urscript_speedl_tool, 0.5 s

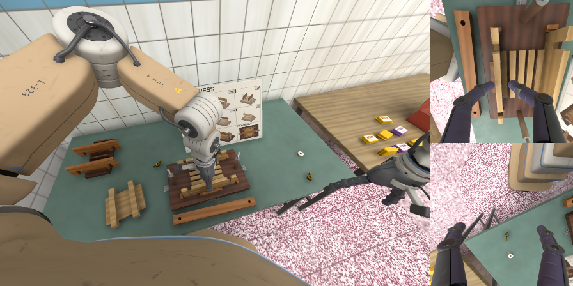R 396 418 144, 0 100 0, -97 0 25, 126, tips 0 -74 146, 0 74 147. L -31 502 226, 0 100 2, -27 -2 96, 24, tips 0 21 146, 0 -20 147. Base. Head 14 52. Camera 596, 0 79 62, 100 0 0

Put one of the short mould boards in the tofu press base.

speedl(in_tool([0.000, 0.001, 0.000, 0.00, 0.00, 0.00]), a=5) # right
rq_move(0) # right
set_thumb([0.000, 0.000, 0.000]) # right
set_index([0.000, 0.000, 0.000]) # right
speedl(in_tool([0.147, 0.113, -0.159, 0.00, 0.00, 0.00]), a=5) # left
rq_move(204) # left
set_thumb([0.000, 0.000, 0.000]) # left
set_index([0.000, -0.003, -0.001]) # left
set_base([0.000, 0.000, 0.000])
set_head([0.00, 0.00])
